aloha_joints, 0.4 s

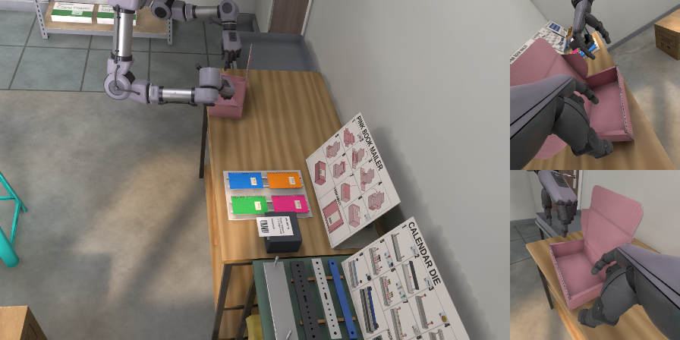R joints -10 20 106 -121 77 148, 334 -137 942, -26 29 -92, 74 67 1, 43, tips 15 7 124, 24 86 125, 5 43 74, -11 40 66, -27 38 60. L joints -8 8 111 -138 88 120, 335 98 939, -5 -3 -100, -39 92 -1, 45, tips 15 -5 124, 24 -88 126, 5 -43 74, -11 -40 66, -27 -38 60. Torso joints 578. Base. Camera 461 -1528 2039, 4 68 -73, 99 9 14
[-0.143, 0.132, 1.939, -2.403, 1.534, 2.095, 0.47, 0.015, -0.005, 0.124, 0.024, -0.088, 0.126, 0.005, -0.043, 0.074, -0.011, -0.040, 0.066, -0.027, -0.038, 0.060, -0.171, 0.347, 1.845, -2.112, 1.337, 2.577, 0.45, 0.015, 0.007, 0.124, 0.024, 0.086, 0.125, 0.005, 0.043, 0.074, -0.011, 0.040, 0.066, -0.027, 0.038, 0.060, 0.578, 0.000, 0.000, 0.000]

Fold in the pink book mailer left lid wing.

[-0.057, 0.409, 1.714, -2.032, 1.434, 2.386, 0.49, 0.015, -0.004, 0.124, 0.024, -0.089, 0.126, 0.005, -0.043, 0.074, -0.011, -0.040, 0.066, -0.027, -0.038, 0.060, -0.231, 0.079, 2.007, -2.459, 1.521, 2.142, 0.47, 0.015, 0.006, 0.124, 0.024, 0.087, 0.125, 0.005, 0.043, 0.074, -0.011, 0.040, 0.066, -0.027, 0.038, 0.060, 0.578, 0.000, 0.000, 0.000]
